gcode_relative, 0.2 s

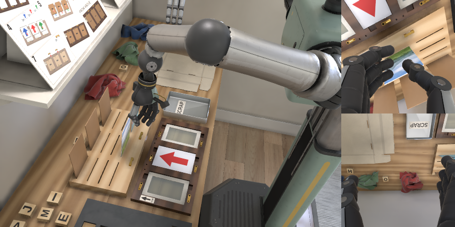R 530 -280 408, 0 0 -100, 0 100 0, 126, tips 0 -75 145, 23 74 147, 0 74 147, -23 74 147. L 576 152 198, 8 13 -99, 56 82 16, 13, tips 0 16 145, 23 -15 146, 0 -15 146, -23 -14 147. Base. Camera 414 912 963, 6 -73 -68, -99 -15 8

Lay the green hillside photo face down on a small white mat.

T2 G91 G1 X11.5 Y4.2 Z5.8 A-1.1 B0.9 C-16.8 S12.9
